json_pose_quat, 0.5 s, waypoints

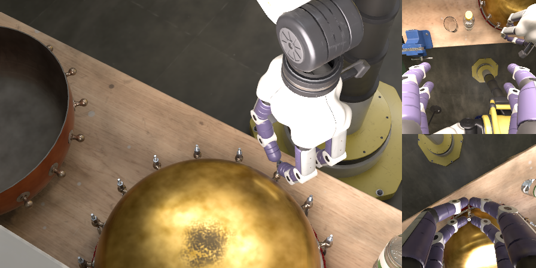R 638 112 125, 0 1 -100, 41 91 1, 0, tips 30 -13 234, 29 13 234, -29 16 235, -29 -17 235. L 492 354 400, 0 0 -100, 0 -100 0, 202, tips 29 117 235, 29 -117 235, -29 -117 235, -29 117 235. Camera 1131 300 1101, -38 -31 -87, -58 81 -3
{"right": {"position": [0.638, 0.112, 0.125], "rotation": [0.001, 0.208, 0.978, 0.003], "gripper": 0.000, "thumb": [0.030, -0.013, 0.234], "index": [0.029, 0.013, 0.234], "middle": [-0.029, 0.016, 0.235], "ring": [-0.029, -0.017, 0.235]}, "left": {"position": [0.492, 0.354, 0.400], "rotation": [0.000, 1.000, 0.000, 0.000], "gripper": 0.202, "thumb": [0.029, 0.117, 0.235], "index": [0.029, -0.117, 0.235], "middle": [-0.029, -0.117, 0.235], "ring": [-0.029, 0.117, 0.235]}}

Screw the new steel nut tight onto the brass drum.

{"right": {"rotation": [0.001, 0.204, 0.979, 0.003], "gripper": 0.020, "thumb": [0.030, -0.023, 0.235], "index": [0.029, 0.023, 0.235], "middle": [-0.029, 0.023, 0.235], "ring": [-0.029, -0.023, 0.235]}}
